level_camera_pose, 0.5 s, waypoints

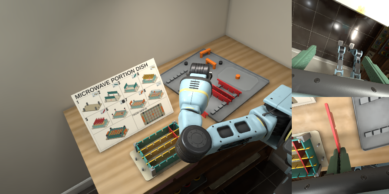R 139 789 697, 1 100 0, 83 -1 56, 3. L 423 658 -24, 0 100 0, -64 0 77, 110. Base. Camera 905, -9 70 71, 99 13 0
R535697424501600500583499556003 L606664244500600500436500577110 B500500500

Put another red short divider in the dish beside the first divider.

R503701390500600500586500550000
